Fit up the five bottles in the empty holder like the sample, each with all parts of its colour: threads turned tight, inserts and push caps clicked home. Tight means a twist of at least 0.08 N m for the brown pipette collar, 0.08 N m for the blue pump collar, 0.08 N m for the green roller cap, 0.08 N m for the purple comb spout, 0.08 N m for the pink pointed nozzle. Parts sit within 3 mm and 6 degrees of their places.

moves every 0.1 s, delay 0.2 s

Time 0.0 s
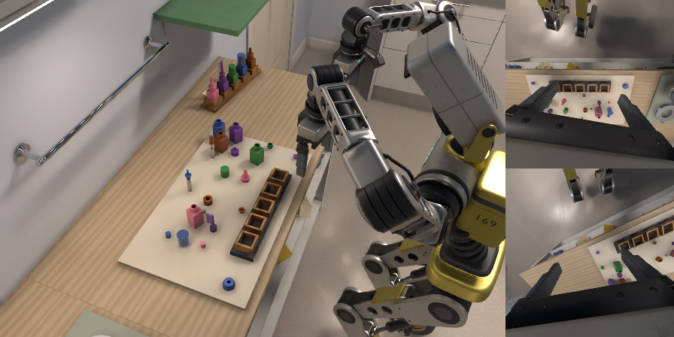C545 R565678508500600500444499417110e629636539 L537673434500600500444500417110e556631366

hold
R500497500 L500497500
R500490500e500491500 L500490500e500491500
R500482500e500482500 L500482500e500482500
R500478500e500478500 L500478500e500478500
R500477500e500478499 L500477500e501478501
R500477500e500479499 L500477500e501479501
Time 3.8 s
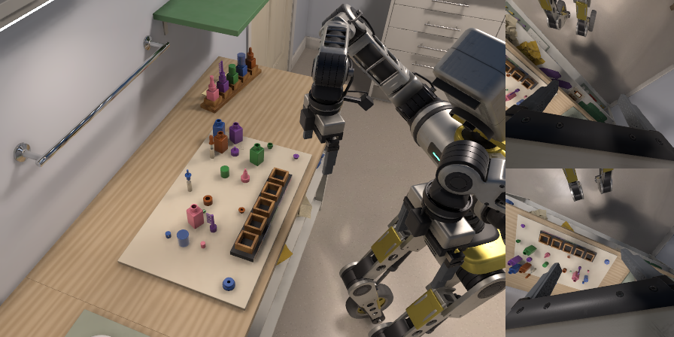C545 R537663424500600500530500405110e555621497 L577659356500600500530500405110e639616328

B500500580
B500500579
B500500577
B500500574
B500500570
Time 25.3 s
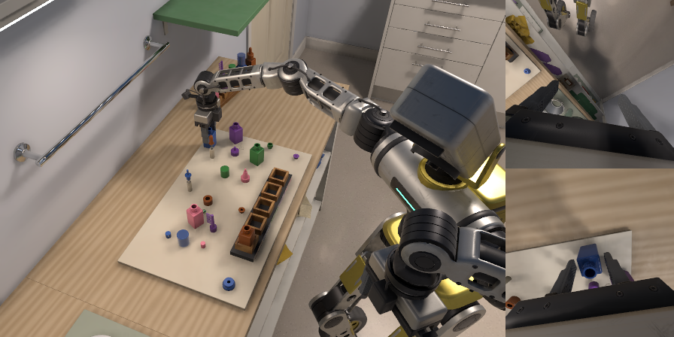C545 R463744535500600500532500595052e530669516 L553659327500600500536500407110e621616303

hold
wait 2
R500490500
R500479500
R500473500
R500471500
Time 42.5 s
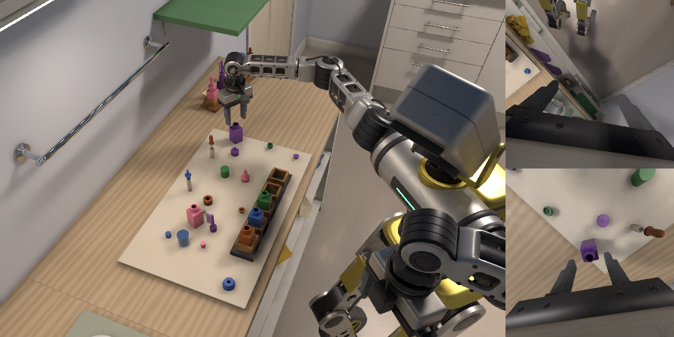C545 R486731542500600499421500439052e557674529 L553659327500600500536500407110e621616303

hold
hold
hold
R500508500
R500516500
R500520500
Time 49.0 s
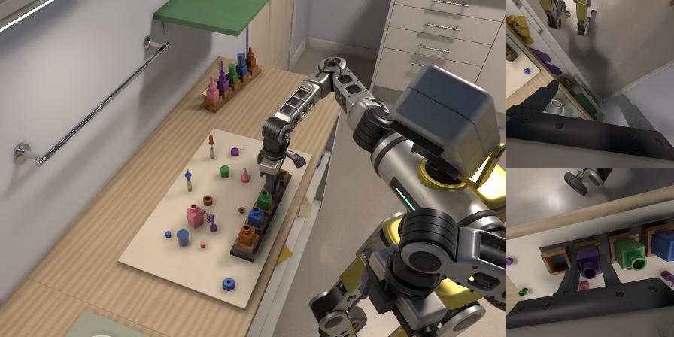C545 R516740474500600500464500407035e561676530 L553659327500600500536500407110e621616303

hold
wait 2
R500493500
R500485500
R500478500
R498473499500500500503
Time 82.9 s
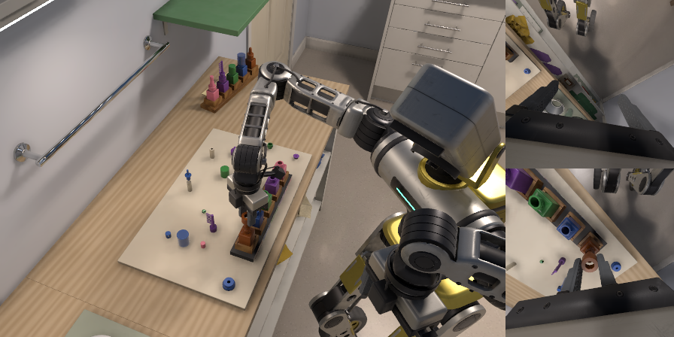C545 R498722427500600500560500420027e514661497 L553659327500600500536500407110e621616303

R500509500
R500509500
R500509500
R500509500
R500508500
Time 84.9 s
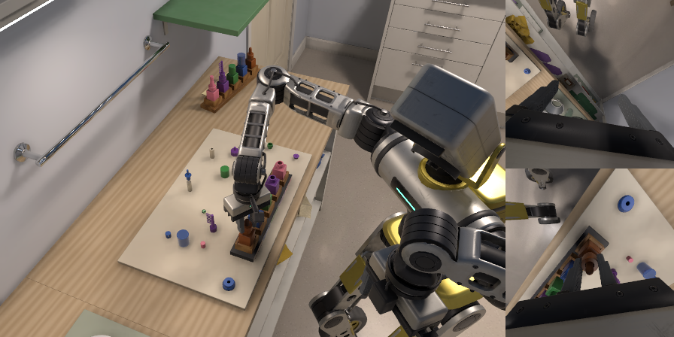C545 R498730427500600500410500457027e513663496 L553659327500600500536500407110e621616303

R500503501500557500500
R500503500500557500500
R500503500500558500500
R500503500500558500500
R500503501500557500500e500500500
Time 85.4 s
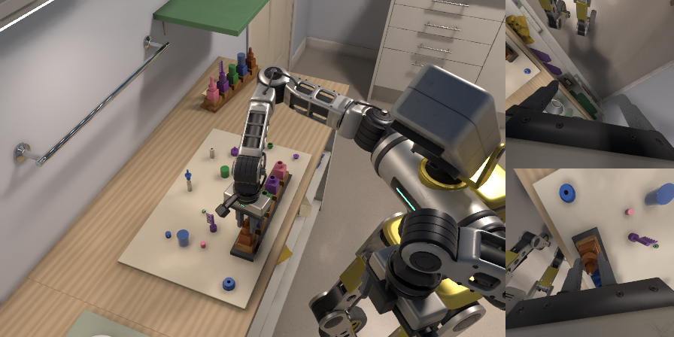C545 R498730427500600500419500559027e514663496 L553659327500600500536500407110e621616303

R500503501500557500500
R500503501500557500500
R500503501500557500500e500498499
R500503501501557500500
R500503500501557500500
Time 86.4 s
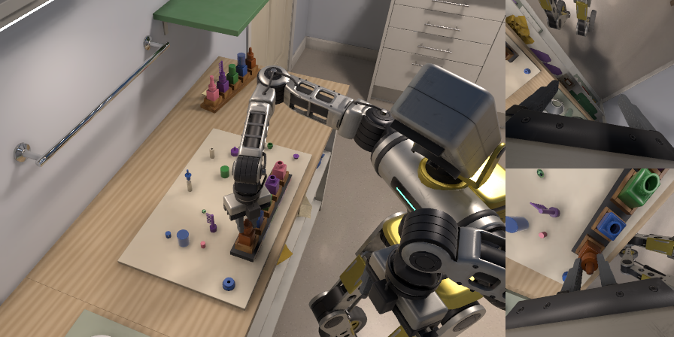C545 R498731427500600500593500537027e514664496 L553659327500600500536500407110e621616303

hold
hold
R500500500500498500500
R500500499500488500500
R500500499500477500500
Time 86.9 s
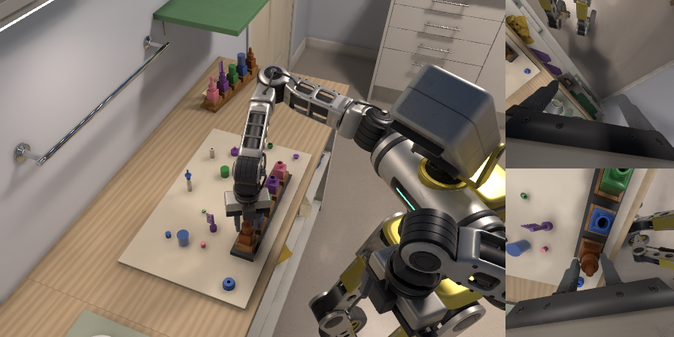C545 R498732427500600500599500515037e514663496 L553659327500600500536500407110e621616303

R500500500500463500500
R500500500500452500500
R500500500500448500500
R500500500500447500500e500498500
R500500500500446500500
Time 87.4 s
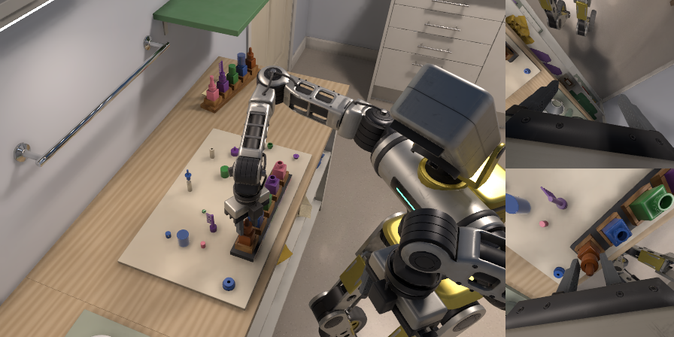C545 R498732427500600500570500571037e514664496 L553659327500600500536500407110e621616303

R500500500500446500500
R500500500501447500500
R500500500500447500500
R500500500500447499500e500499500
R500500500500447499500
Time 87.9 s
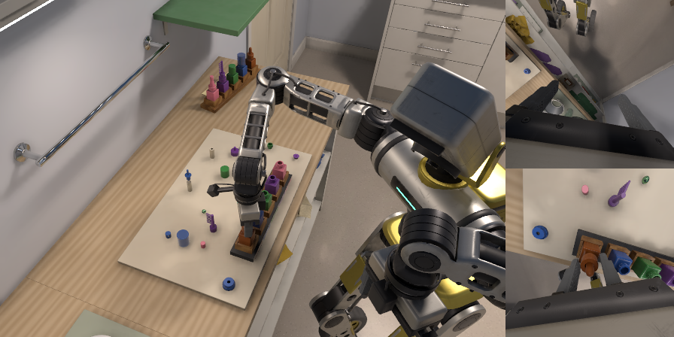C545 R498731427500600500475500597037e513664496 L553659327500600500536500407110e621615303

R499500499500447500500
R500500500500447500500e500499500
R500500500500447500500
R500500500500446500500
R500500500500446499500
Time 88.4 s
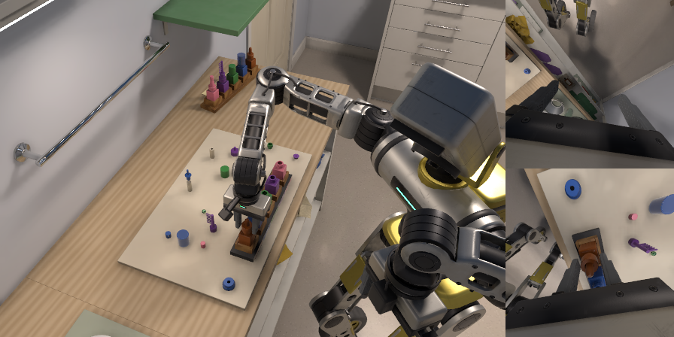C545 R498731427500600500405500530037e513664496 L553659327500600500536500407110e621615303

R500500500500447499500e500499500
R500500500500447500500
R500500500500447500500
R500500501500447499500e500497499
R500500500500447499500
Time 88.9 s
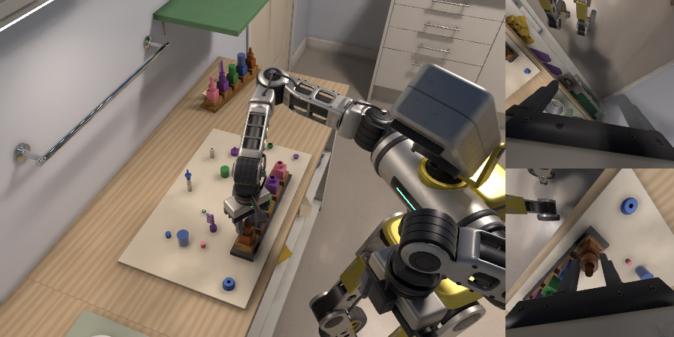C545 R498731427500600500425500434037e513664496 L553659326500600500536500407110e621616303

R500500499500447500500
R500500500500448500500
R500500501500458500500
R500500500500470500484
R500500500500484500500
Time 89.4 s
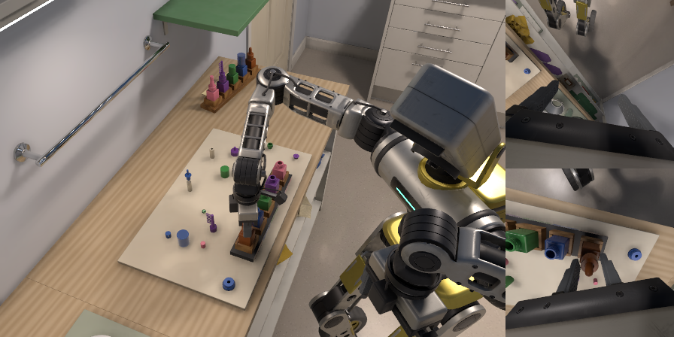C545 R498731427500600500514500401037e513664496 L553659327500600500536500407110e621616303

hold
hold
R500500500500500500493
R500500500500500500504
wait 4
R500500500500511500500
R500500500500525500500e500498500
R500500500500538500500
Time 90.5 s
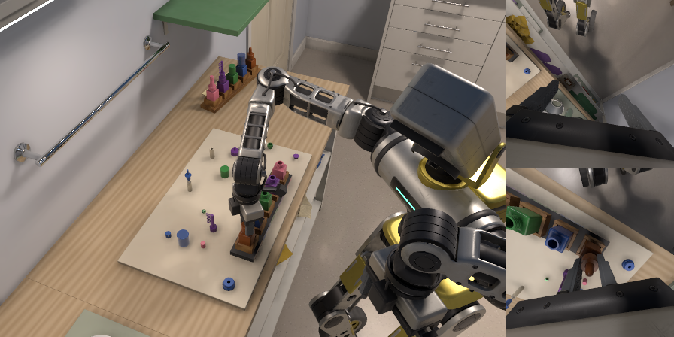C545 R498732427500600500534500406028e513664496 L553659327500600500536500407110e621616303

R500500500500548500500
R500500500500552500500e500498500
R500500500500553500500
R500500500500553501500
R500501500500553501500
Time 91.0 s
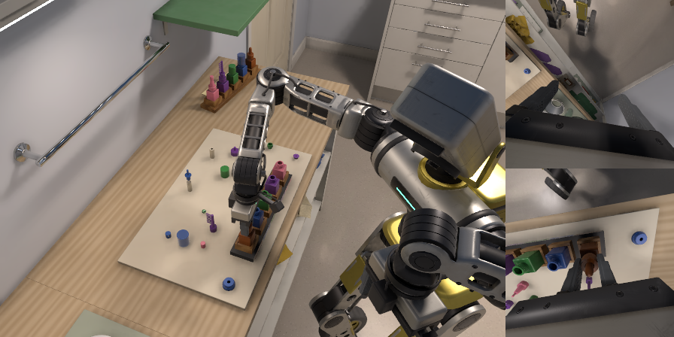C545 R498732427500600500461500408028e513664496 L553659327500600500536500407110e621616303

R499500500500553500500e500499500
R499500500500554500500
R500500500500554501500
R500500500500553501500e500498499
R500500500500553500500
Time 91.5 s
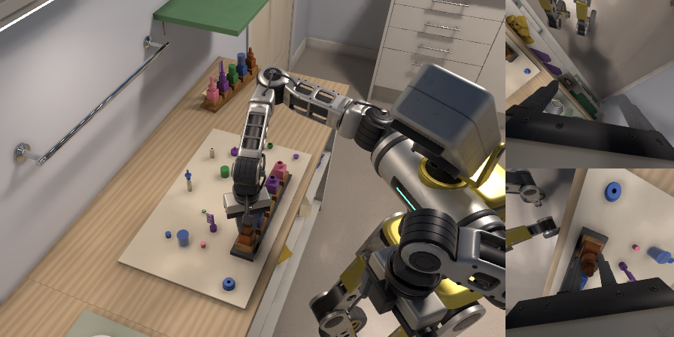C545 R498732427501600500401501486028e513664496 L553659327500600500536500407110e621616303

R499500500500553500500
R499501500500553501500
R500501500500554501500e500497499
R500500500501554501500
R500500500501553500500
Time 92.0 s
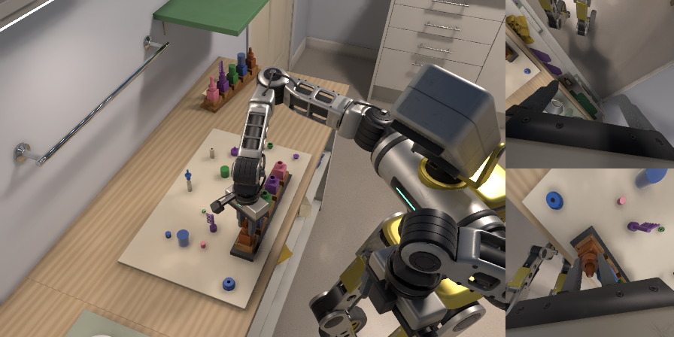C545 R498732427500600500436501577028e513664496 L553659327500600500536500407110e621616303

R500500501500553500500
R500500501500553500500
R500500500500553500500
R500501500501554500500e499498498
R500500500501554500500
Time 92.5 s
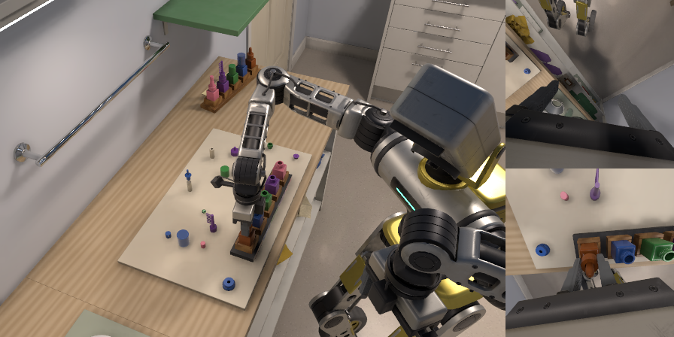C545 R498732427500600499532500595027e514664496 L553659327500600500536500407110e621616303

R500500500500551500500
R500500501500542500500
R500500501500530500510
R500500500501516500500
hold
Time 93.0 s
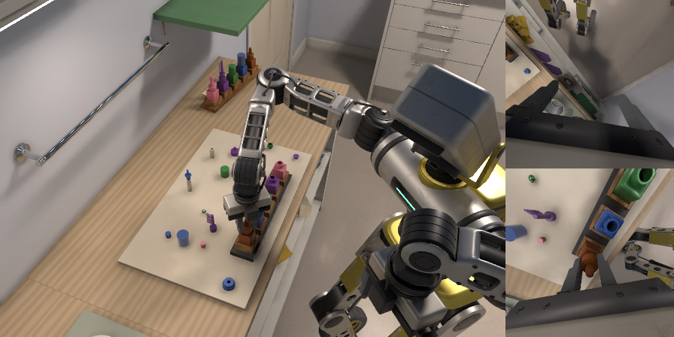C545 R498732427500600500596500529027e514664496 L553659327500600500536500407110e621616303

hold
R500500500500498500500
R500500500500489500500e500497500
R500500500500477500500
R500500500500462500500
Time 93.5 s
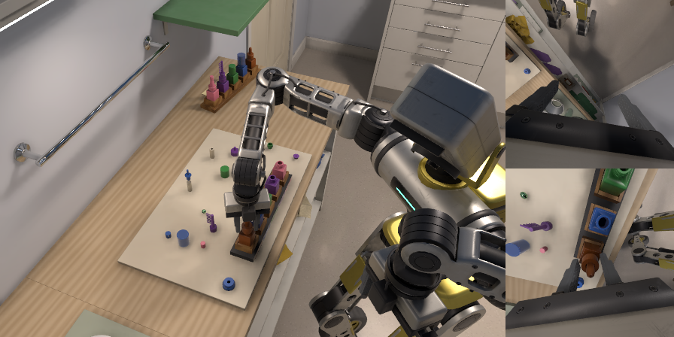C545 R498732427500600500599500516037e513664496 L553659327500600500536500407110e621616303

R500501500500452500500
R500500500500448500500e500497499
R500500500500447499500
R500500500500447499500
R500500500500447500500
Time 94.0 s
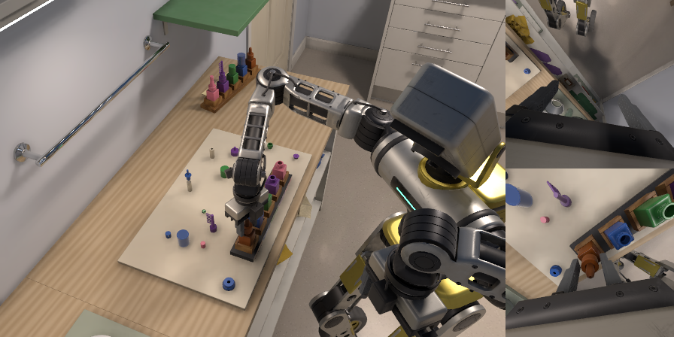C545 R498732427500600500563500578037e513663496 L553659327500600500536500407110e621616303

R500500500499447500500
R500500500500447500500e500500500
R500500500500447500500
R500500500500446499500
R500500500500446499500e500498500
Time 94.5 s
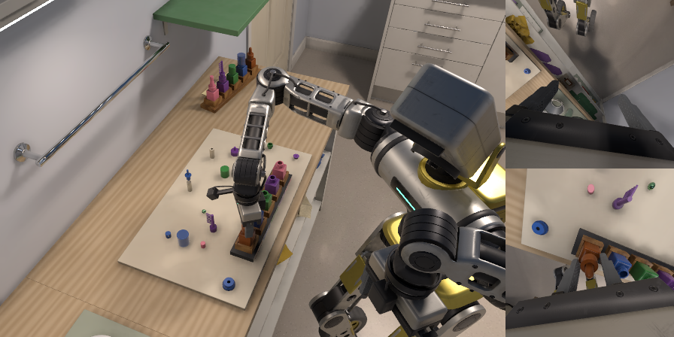C545 R498732427500600500466500594037e513664496 L553659327500600500536500407110e621616303

R500500500500447500500
R500500500500447500500
R500500500500447500500
R500500500500447500500e500497499
R500500500500447499500
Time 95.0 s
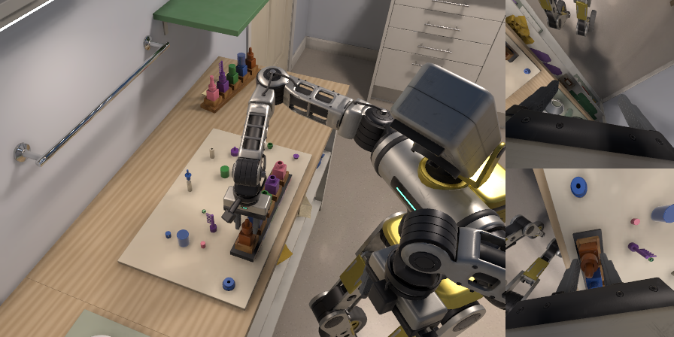C545 R498732427500600500402500520037e513664496 L553659326500600500536500407110e621616303

R500499500500447499500
R500500500500447500500
R500500500500447500500
R500500500500447499500e500499500
R500500500500447499500
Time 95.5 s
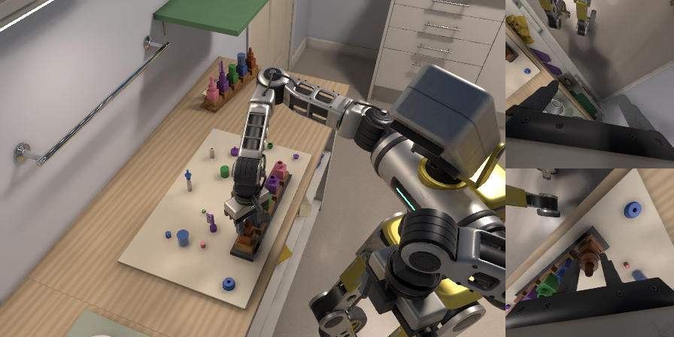C545 R498732427500600500432500427037e513664496 L553659327500600500536500407110e621616303

R500500500500448500500
R500500500500458500500
R500500500500470500483
R500500500500484500500
hold
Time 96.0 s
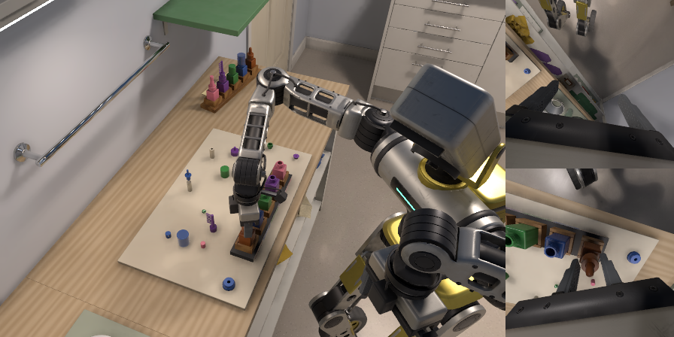C545 R498732427500600500520500402037e513664496 L553659327500600500536500407110e621616303

hold
hold
R500500500500500500504
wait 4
R500500500500511500500e500497500
R500500500500525500500
R500500500500538500500
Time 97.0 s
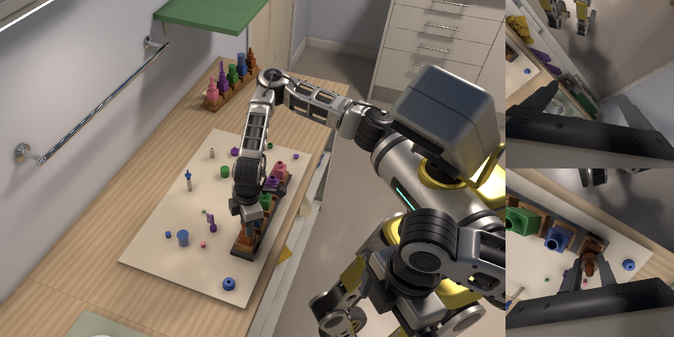C545 R498732427500600500533500406028e513665496 L553659327500600500536500407110e621616303

R500501500500548500500
R500501500500552500500e500498500
R500500500500553500500
R500500500500553500500
R500500500500553501500
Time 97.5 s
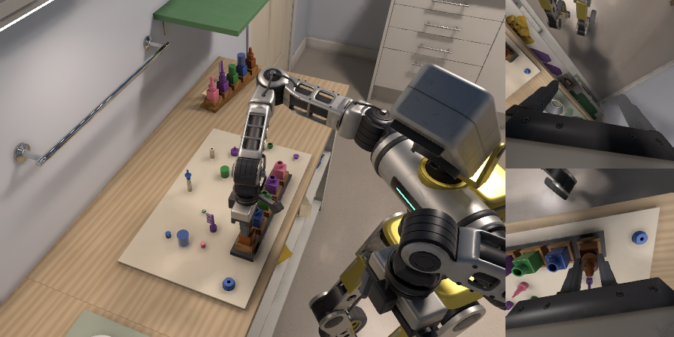C545 R498732427500600500460500408028e513664496 L553659327500600500536500407110e621616303

R500500500500553501500e500497499
R500500500500553500500
R499500500500553500500
R499501500500554501500
R500501500500554501500
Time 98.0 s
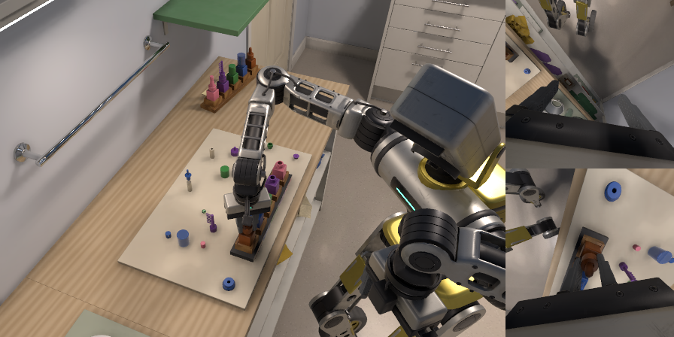C545 R498732427500600500401500486028e513664496 L553659326500600500536500407110e621616303

R500500500500553501500e500497499
R499500500500553500500
R499500500500553500500
R500500500501553501500
R500500500501553501500
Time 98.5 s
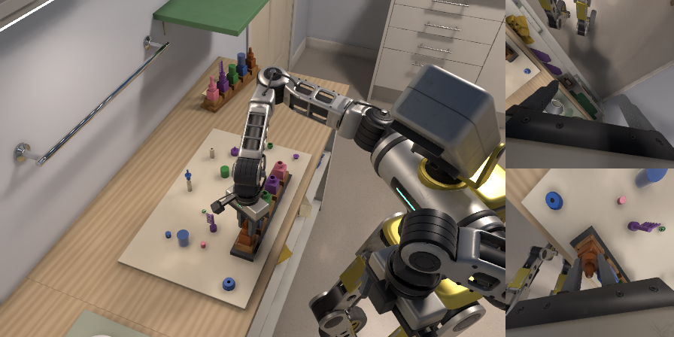C545 R498732427500600500436501577028e513664496 L553659326500600500536500407110e621616303

R500501500500553500500e500498500
R500501501500554500500
R500500501500554500500
R500500500500553500500
R500500500501553500500
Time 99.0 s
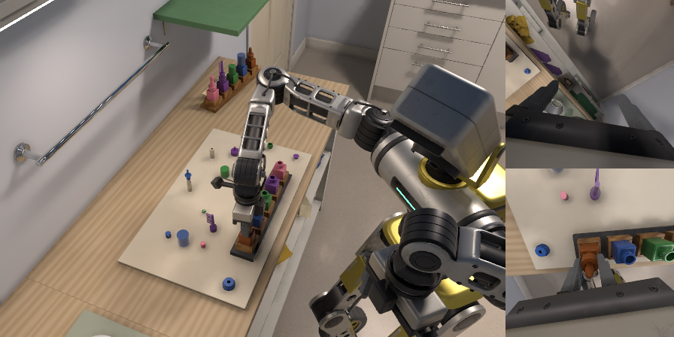C545 R498732427500600500533500594028e513664496 L553659327500600500536500407110e621616303

R500500500501551500500e499497498
R500500500500542500500
R500500500500530500510
R500500500500516500500
hold
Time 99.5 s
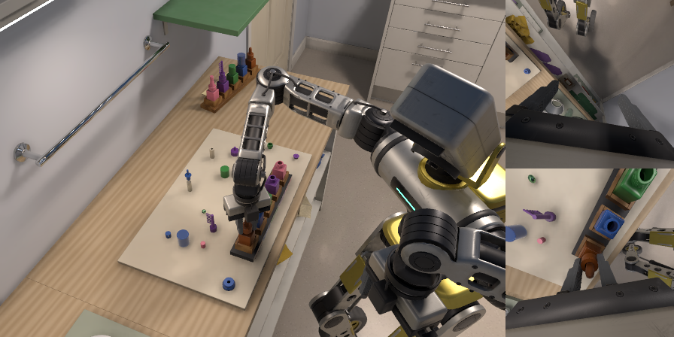C545 R498733427500600500596500529028e513664496 L553659326500600500536500407110e621616303

hold
R500500500500498500500
R500500500500488500500
R500500500500474500500
R500500500500459500500
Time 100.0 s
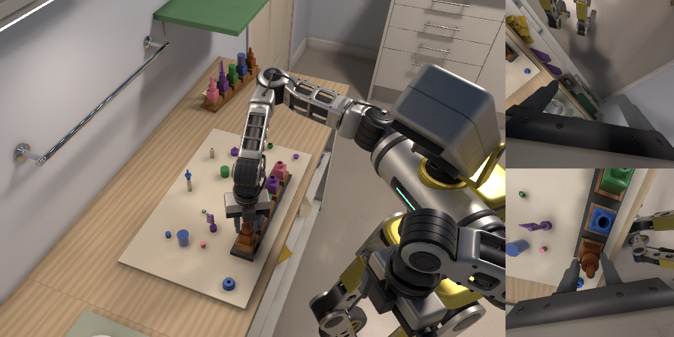C545 R498733427500600500599500516038e513664496 L553659327500600500536500407110e621616303

R500500500500448500500e500499500
R500500500500444500500
R500500500500442500500
R500501500500442500500e500499500
R500500500500442500500
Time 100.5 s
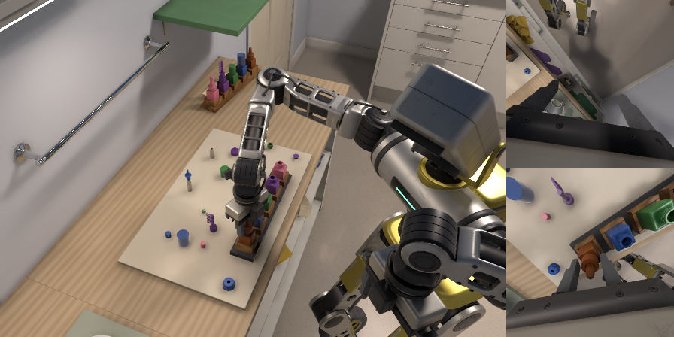C545 R498732427500600500558500582038e513664496 L553659327500600500536500407110e621616303

R500500500500442500500
R500500500500442500500
R500500500500442500500e500497499
R500500500500442500500
R500500500500442499500
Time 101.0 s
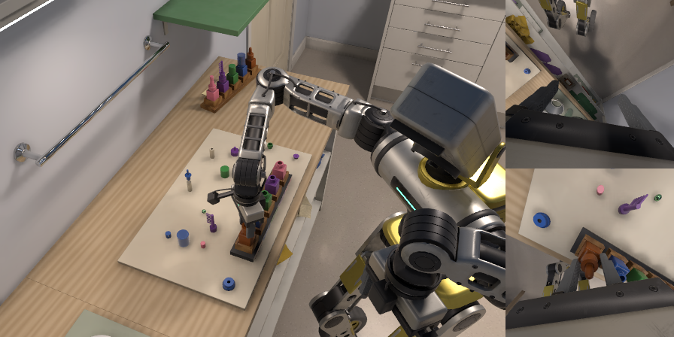C545 R498733427500600500452500588038e513665496 L553659327500600500536500407110e621616303

R500500501500443499500
R500500500500443500500e500499500
R500500500500442500500
R500500500500442500500
R500500500500442500500
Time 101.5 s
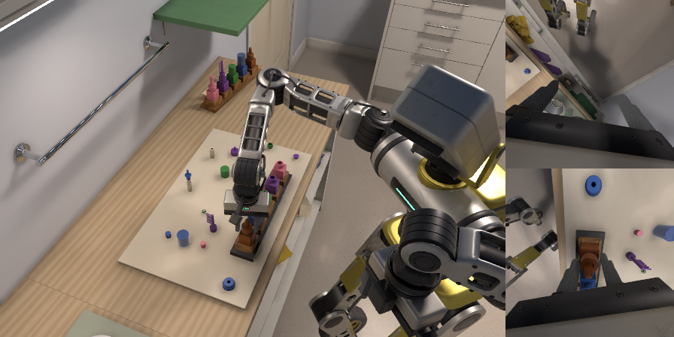C545 R498733427500600500400500496038e513664496 L553659327500600500536500407110e621616303

R500500500500442500500e500498500
R500500500500442499500
R500500500500442499500
R500500500500444500500
R500500500500455500500e500498500
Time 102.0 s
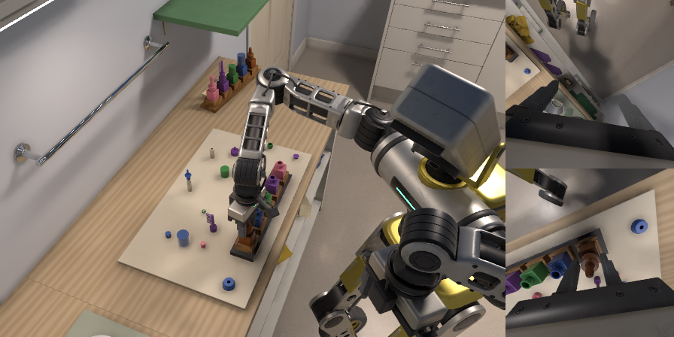C545 R498733427500600500459500409038e513664496 L553659327500600500536500407110e621616303

R500500500500468500483
R500500500500482500500
R500500500
hold
hold
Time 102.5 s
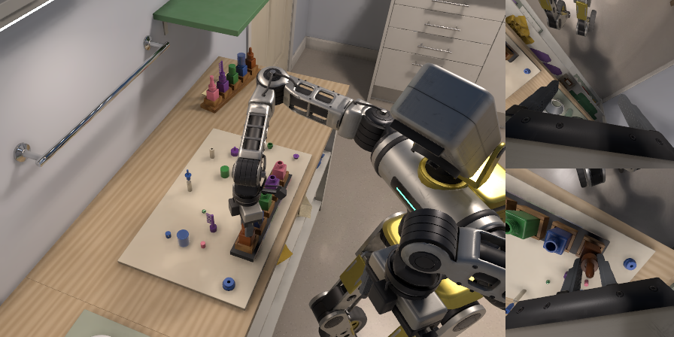C545 R498733427500600500531500405028e513664496 L553659326500600500536500407110e621616303

R500500500500500500504
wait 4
R500500500500513500500
R500500500500527500500
R500500500500540500500
R500500500500551500500e500498500
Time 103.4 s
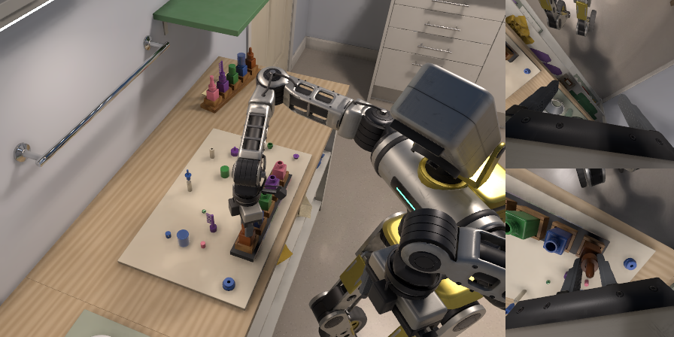C545 R498733427500600500524500403028e513664496 L553659327500600500536500407110e621616303

R500500500500556500500
R500500500500557501500
R500500500500557501500
R500500500500556500500e500497499
R499500500500556500500
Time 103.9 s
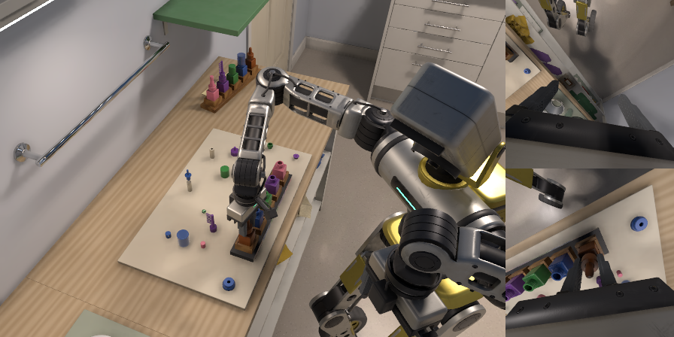C545 R498733427500600500436500423028e513664496 L553659327500600500536500407110e621615303

R499500500500557501500
R500500500500557501500
R500500500500557501500
R500500500500557500500e500499500
R499500500500557500500
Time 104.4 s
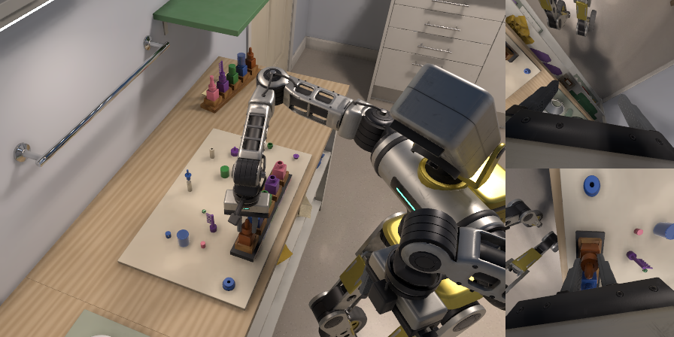C545 R498733427500600500402500521028e513664496 L553659327500600500536500407110e621616303

R499501500501557500500
R500501500501557501500e499498498
R500500500500557501500
R500500501500555500500
R500500501500545500500
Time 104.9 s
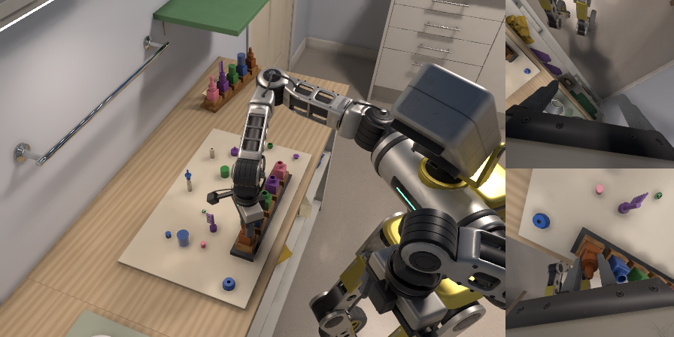C545 R498733427500600500474500597028e513664496 L553659327500600500536500407110e621615303

R500501500501533500500
R500500500501526500500
R500500500500524500500e500496499
R500500501500523500500
R500500501501522500500
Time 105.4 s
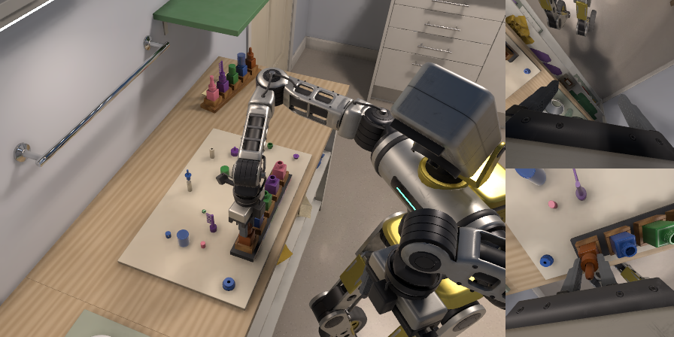C545 R498733427500600500549500587028e513665496 L553659326500600500536500407110e621615303

R500500500501521500500
R500500500500518500500
R500500500500511500500
hold
hold
